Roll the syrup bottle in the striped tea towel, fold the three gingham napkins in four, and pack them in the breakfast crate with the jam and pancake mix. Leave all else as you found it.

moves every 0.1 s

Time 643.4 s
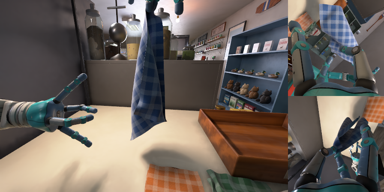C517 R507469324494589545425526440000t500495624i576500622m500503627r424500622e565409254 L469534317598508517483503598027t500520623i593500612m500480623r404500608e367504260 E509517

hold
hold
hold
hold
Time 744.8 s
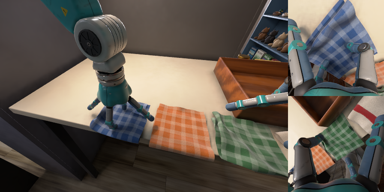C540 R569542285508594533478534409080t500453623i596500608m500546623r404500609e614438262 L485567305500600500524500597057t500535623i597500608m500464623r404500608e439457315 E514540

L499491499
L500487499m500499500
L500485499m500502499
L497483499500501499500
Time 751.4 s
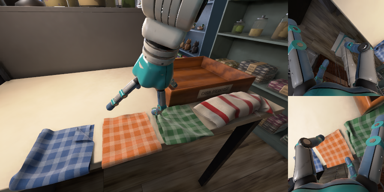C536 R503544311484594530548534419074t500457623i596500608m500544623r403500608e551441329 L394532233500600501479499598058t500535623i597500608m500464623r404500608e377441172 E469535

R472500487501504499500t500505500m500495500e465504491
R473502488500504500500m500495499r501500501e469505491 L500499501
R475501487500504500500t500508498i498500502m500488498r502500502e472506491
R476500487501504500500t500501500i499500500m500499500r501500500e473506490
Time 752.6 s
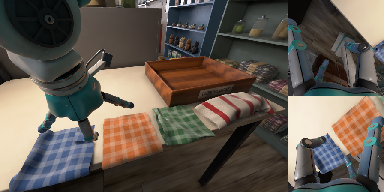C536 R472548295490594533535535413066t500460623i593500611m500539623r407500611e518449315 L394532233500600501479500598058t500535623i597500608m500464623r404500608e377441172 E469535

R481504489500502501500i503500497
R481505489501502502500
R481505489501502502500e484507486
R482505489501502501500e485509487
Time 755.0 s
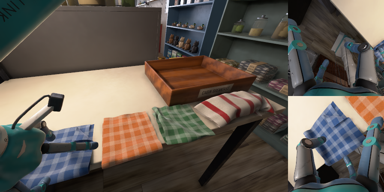C536 R454558278488591539526541413066t500460623i593500612m500539623r408500612e503470301 L394531233500600501479499598058t500535623i597500608m500464623r404500608e377441171 E469535

R501507495e500511498
R501508497501500500500e502516500
R501510498501500500500e502518499
R501512499e501517498
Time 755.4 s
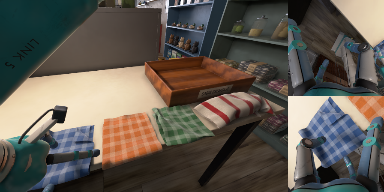C536 R454564277488591541526542413066t500460623i593500612m500539623r408500612e503477301 L394532233500600500479500598058t500535623i597500608m500464623r404500608e377441172 E469535

R500512499501500501500e502515499
R500510499e501513498
R501507500501500500500
R500504501
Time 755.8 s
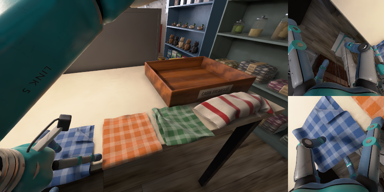C536 R454568277488590542526544414066t500460623i593500612m500539623r408500612e504482300 L394532233500600501479499598058t500535623i596500608m500464623r404500608e377441172 E469535

R500502502
R499500504
R498499507
R498498509
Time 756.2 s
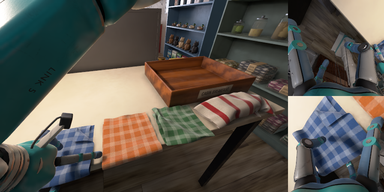C536 R454569279488590542526544414066t500460623i593500612m500539623r408500612e504482300 L394532233500600501479500598058t500535623i597500608m500464623r404500608e377441172 E469535

R498498509
R498499507
hold
hold
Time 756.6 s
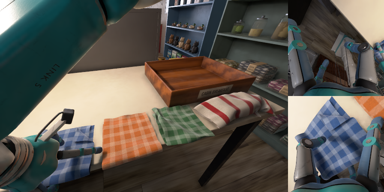C536 R453569282488590542526544414066t500460623i593500612m500540623r408500612e505482302 L394532233500600501479500598058t500535623i597500608m500464623r404500608e377441172 E469535

hold
hold
hold
hold
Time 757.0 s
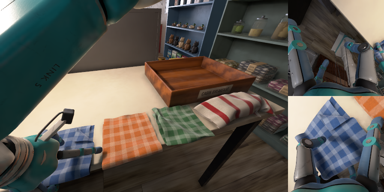C536 R453569282488590542526544414066t500460623i593500612m500540623r408500612e505482302 L394532233500600501479500598058t500535623i597500608m500464623r404500608e377441172 E469535

R500499500
hold
R500499500m500499500
hold
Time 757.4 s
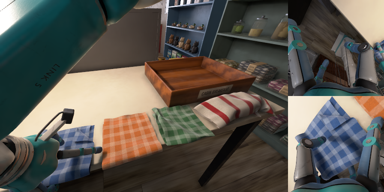C536 R453569282488590542526544414067t500460623i593500612m500540623r408500612e505482302 L394532233500600501479500598058t500535623i597500608m500464623r404500608e377441172 E469535

Rt500502500
R500499499t500511500m500499500
R501498498t500512500m500500501
R501498497t500512500m500500501
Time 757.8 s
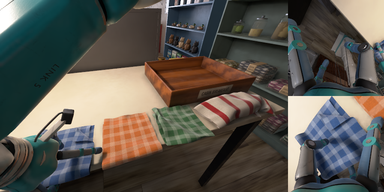C536 R453569281488590542526544414057t500470623i593500612m500540624r408500612e505482301 L394532233500600501479500598058t500535623i597500608m500464623r404500608e377441172 E469535

R501497497t500512500m500501500
R501497496t500512500m500500499
R501497496t500510500m500498499
R501498496t500502498i503500497m500491498r497500497
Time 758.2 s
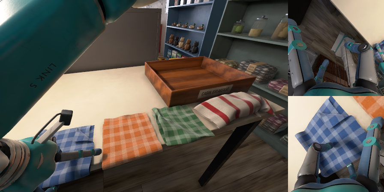C536 R453568280488590542526544414043t500483623i593500612m500540623r408500612e504482301 L394532233500600501479500598058t500535623i597500608m500464623r404500608e377441172 E469535

R502498497t500499500i504500497m500498500r496500496
R502497497t500503500m500492500
R501497497t500503501m500489501
R501497496t500504500
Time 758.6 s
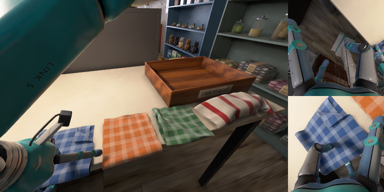C536 R454567279488590542526544414032t500485623i594500610m500530623r408500612e504482301 L394532233500600501479500598058t500535623i597500608m500464623r404500608e377441172 E469535

R501498496m500488500
R501498497499500500500m500488500
R501498498497500499500m500490500
R501499498497500499500t500507498i501500499m500492497r497500497
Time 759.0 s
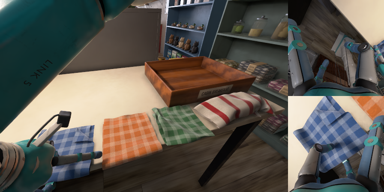C536 R454567278488591539526541413021t500486623i595500610m500520624r408500612e504482301 L394532233500600501479499598058t500535623i597500608m500464623r404500608e377441172 E469535

R501500498497500499500t500509497i499500501m500492495r499500499
R501501498496500499500i498500502m500493496
R501500498496500499500t500505499i498500502m500495498r500500499
R501500498496500499500
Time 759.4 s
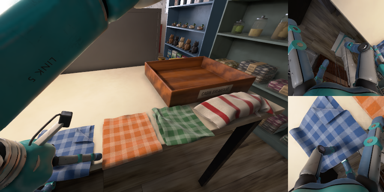C536 R454568277490593534527536411006t500495620i593500612m500514620r410500614e505482302 L394532233500600501479500598058t500535623i597500608m500464623r404500608e377441172 E469535

R500500498496500499500t500502499i498500502m500496498r499500500
R500500499496500499500t500503498i497500502m500495498r499500499
R501499500497500499500t500504498i497500503m500494498r501500500
R501499500497500499500t500504498i496500503m500494497r503500502
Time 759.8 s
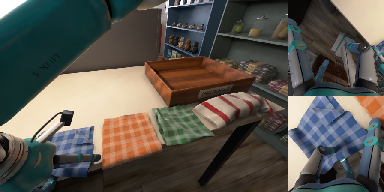C536 R454568277491595530527531409002t500496620i590500614m500511620r411500614e506483304 L394532233500600501479500598058t500535623i596500608m500464623r404500608e377441172 E469535

R500499500496500499500t500503499i495500504m500495498r506500504
Rt500502499m500498499r506500504
Rt500500501i498500501m500500501r506500504
Rt500499501i501500499m500501501
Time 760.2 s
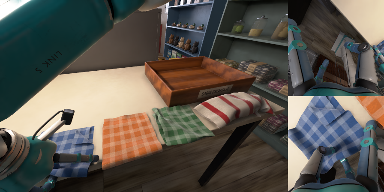C536 R454568277492596527527528408002t500496621i585500618m500512620r417500618e507483305 L394532233500600501479500598058t500535623i597500608m500464623r404500608e377441172 E469535

Ri503500498m500502501r501500500
Rt500499501i502500498m500503501r497500498
Ri502500498m500503502r495500496
Rt500499501i503500497m500504502r493500496
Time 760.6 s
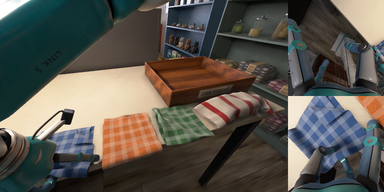C536 R454568277492596527527528408004t500495622i587500616m500512621r415500617e507483305 L394532233500600501479500598058t500535623i597500608m500464623r404500608e377441172 E469535

Rr494500496
Rt500502500i504500497m500501501r495500496
R501499499t500506497i501500500m500494498r497500498
Rt500510494i497500502m500488494r499500499
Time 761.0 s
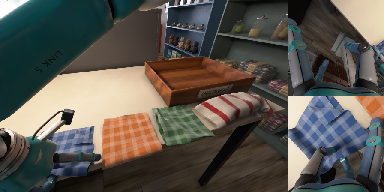C536 R454568276492596527527528408001t500497621i591500613m500511621r411500615e507483305 L394532233500600501479500598058t500535623i597500608m500464623r404500608e377441172 E469535

Rt500511493i495500504m500486492r501500500
Ri494500504r502500502
Ri494500504r502500501
Ri494500504r501500500
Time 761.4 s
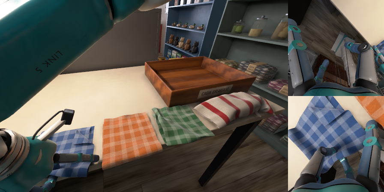C536 R454568277492596527527528408000t500497621i584500617m500511620r415500617e507483305 L394532233500600501479500598058t500535623i597500608m500464623r404500608e377441172 E469535

R501498498i494500503
Rr504500502
Ri497500502r506500503
R500498499i496500502
